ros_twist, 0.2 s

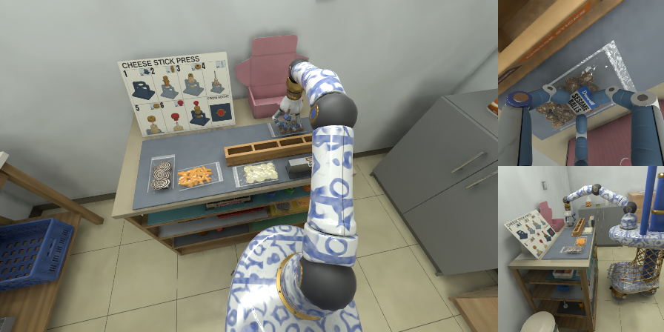R 669 8 836, 0 1 -100, 76 65 0, 37, tips 0 -26 133, 22 13 133, -24 15 133. Base. Camera 13 154 1438, 58 2 -82, 4 -100 0

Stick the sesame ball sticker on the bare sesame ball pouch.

twist: {linear: {x: -0.003, y: -0.001, z: -0.016}, angular: {x: 0.00, y: 0.00, z: 0.00}}
gripper: {position: 0.036}
thumb: {thumb_x: 0.000, thumb_y: 0.000, thumb_z: 0.000}
index: {index_x: 0.000, index_y: 0.000, index_z: 0.000}
middle: {middle_x: 0.000, middle_y: 0.000, middle_z: 0.000}
cmd_vel: {linear: {x: 0.000, y: 0.000}, angular: {z: 0.00}}
